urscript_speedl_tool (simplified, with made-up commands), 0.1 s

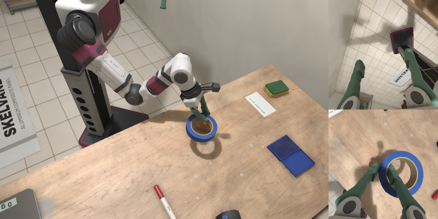R 180 694 483, 49 85 -19, -37 0 -93, 17. L 34 585 1086, 0 100 0, -25 0 -97, 100. Camera 1693, 3 81 59, 100 -4 0

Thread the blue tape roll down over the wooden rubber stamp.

right: speedl(in_tool([0.003, -0.170, 0.005, 0.18, 0.04, -0.17]), a=5)
right: rq_move(255)
left: speedl(in_tool([0.000, 0.000, 0.000, 0.00, 0.00, 0.00]), a=5)
left: rq_move(0)
